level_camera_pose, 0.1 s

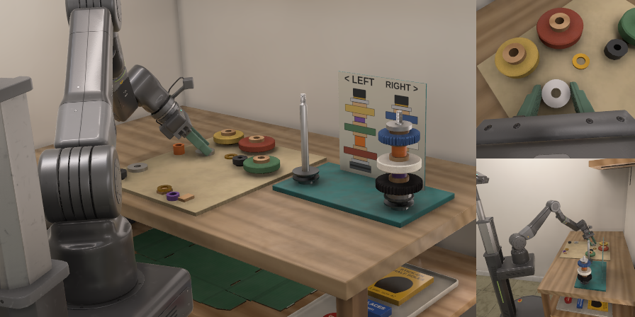R -118 590 1856, 64 76 10, 16 0 -99, 47. Base. Camera 617, -2 32 95, 100 6 0
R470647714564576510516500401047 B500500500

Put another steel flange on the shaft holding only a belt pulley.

R471645714564577510516500401038
